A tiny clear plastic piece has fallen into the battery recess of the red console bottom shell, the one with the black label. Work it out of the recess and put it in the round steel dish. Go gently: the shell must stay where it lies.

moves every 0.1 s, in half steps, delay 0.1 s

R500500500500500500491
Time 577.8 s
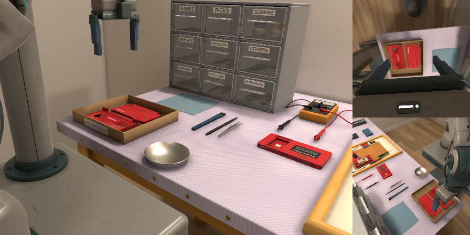C522 R463532443500600500564500577110e474452359

R507502497
R520504490500500500491
R542506477
R567510467500502500490
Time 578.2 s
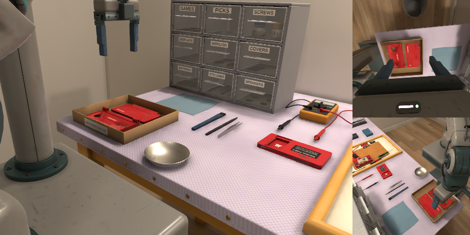C522 R466532442500600500564500577092e475451358

R585514457
R594518451500502500491
R598518450500502500500
R598518450500504500491
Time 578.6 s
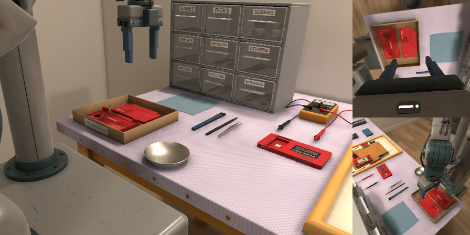C522 R485536432500600500565500576073e483447350

R600518450
R600520450500502500491
R600520450500502500500e543500467
R598522450500504500491e543504469
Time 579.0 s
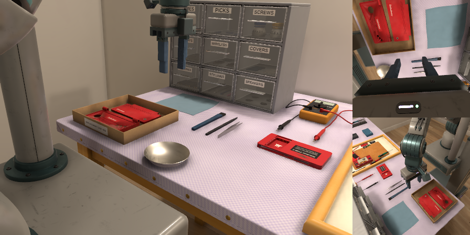C522 R505540422500600500567500575055e491446343

R598522450e541506472
R598524450500502500490e540508474
R598526450500502500500e540512476
R598526450500502500491e541516478
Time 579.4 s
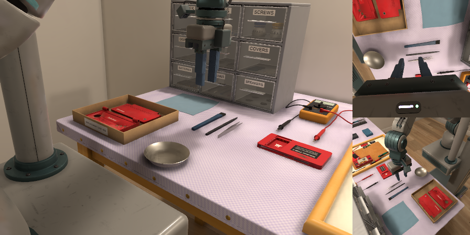C522 R525545412500600500568500573036e499448337

R596528451500502498500e543518479
R596530451500504498491
R596534451
R595540453
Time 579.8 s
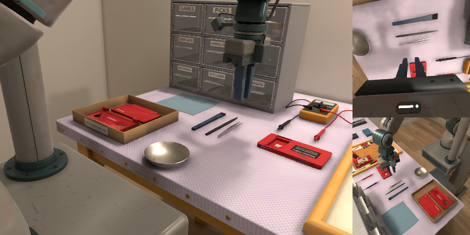C522 R542550403500600500569500572018e506451334

R584544459500502500500
R569544466
R546540475500502500500
R524532487
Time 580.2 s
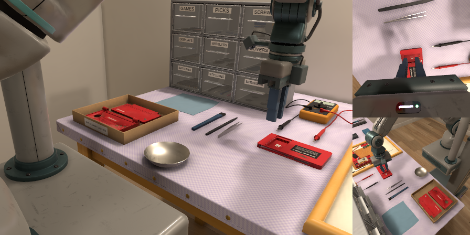C522 R559560395500600500570500571018e516458331

R509522494
hold
hold
R500498500
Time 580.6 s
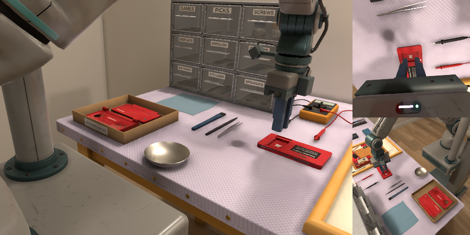C522 R560562394500600500570500571018e517460332

hold
R500500500
R499508496500502500500
R499516494500504500500
R498522492500504500500
R499524494500504500500
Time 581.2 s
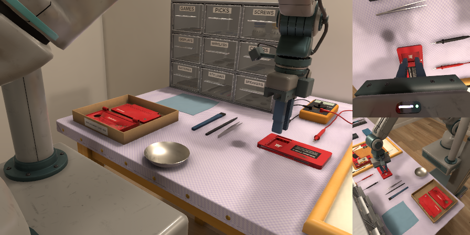C522 R560564394500600500571500570018e517460332

R499524496
R500520498500502500500
R500514498
hold
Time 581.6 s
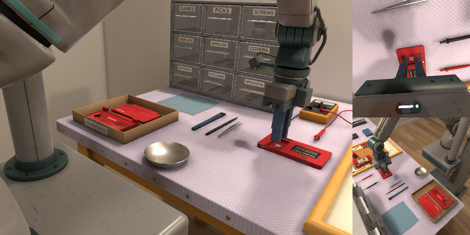C522 R560569393500600500573500569018e518462333

R500502500
R500500500
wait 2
R500500500
R500504500
R500508498500502500500
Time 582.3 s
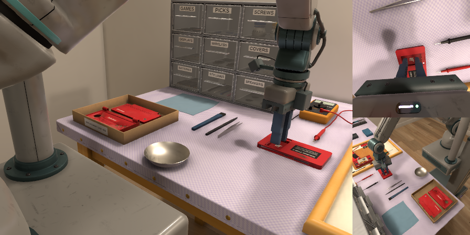C522 R560570393500600500573500569018e519462333

R500512498
R500510500502502500500
R500508500
hold
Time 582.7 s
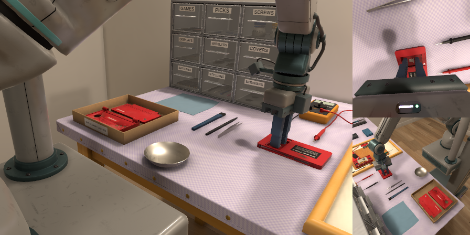C522 R560572393500600501574500568018e519463333

R498504498
hold
R500502500
R500500500
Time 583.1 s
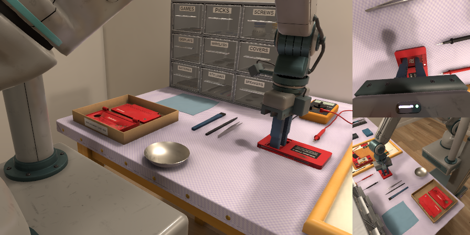C522 R560572393500600501574500568018e519463333

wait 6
R500502500
hold
hold
R500502500500500500494
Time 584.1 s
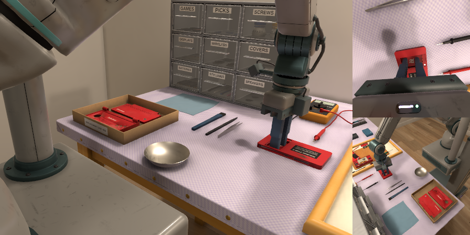C522 R560572393500600501574500568018e519463333

hold
hold
hold
hold
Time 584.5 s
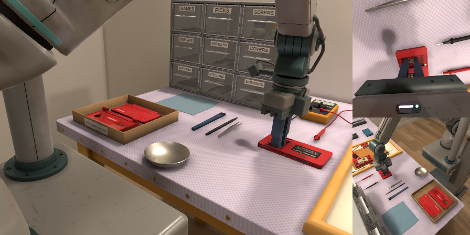C522 R560572393500600501574500568013e519463333

hold
R500502500500500500497
R500502500500500500509
hold
hold
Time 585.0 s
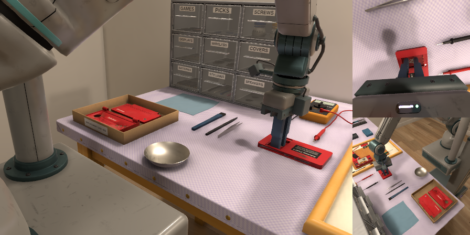C522 R560572393500600500574500568012e519463333

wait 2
R500496500
R500488500
R500476500
R496466499
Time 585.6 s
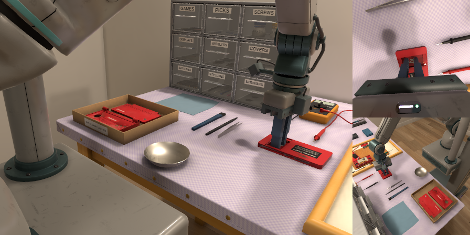C522 R560572393500600500574500568012e519463333

R481460496
R463462489
R442472483
R424486478
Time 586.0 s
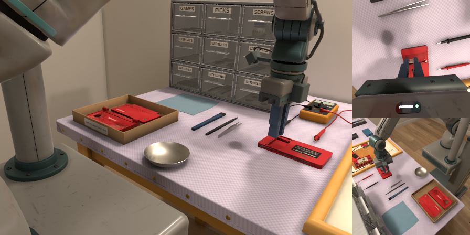C522 R557565392500600501574499568012e515457331

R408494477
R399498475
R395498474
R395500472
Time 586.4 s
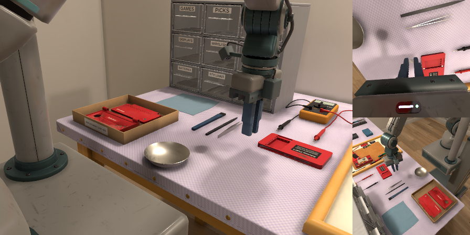C522 R537563387500600501574499568012e503445328

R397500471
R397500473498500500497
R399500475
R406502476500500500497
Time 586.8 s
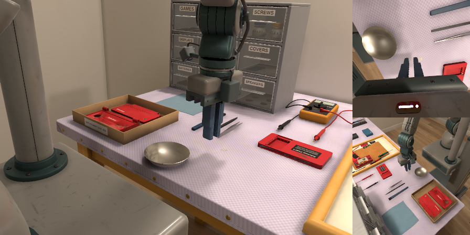C522 R516563381501600500574499567007e492438326

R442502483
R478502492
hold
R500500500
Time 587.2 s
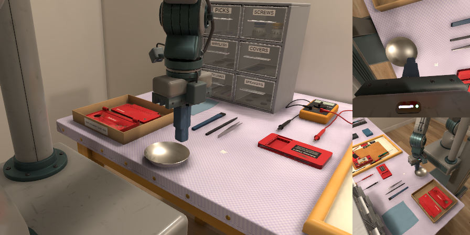C522 R506563378501600501574499567000e488436326

hold
R502500500500500500518
R513502502
R525504505
